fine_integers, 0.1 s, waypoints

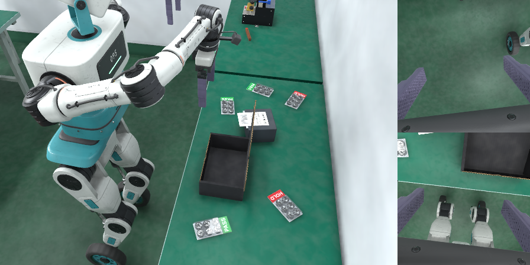R 439 44 287, 0 0 -100, 0 -100 0, 128. L 172 602 250, 0 0 -100, 0 -100 0, 128. Base. Camera 606 -832 1004, -15 68 -72, 98 21 0
43861,4383,28749,-31394,14,-1,12800,17237,60212,24986,-31405,3,51,12800,0,0,0

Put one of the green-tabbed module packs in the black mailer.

43841,4335,28781,-31413,13,-7,12800,17191,60248,24987,-31405,-3,-1,12800,0,-1,-172
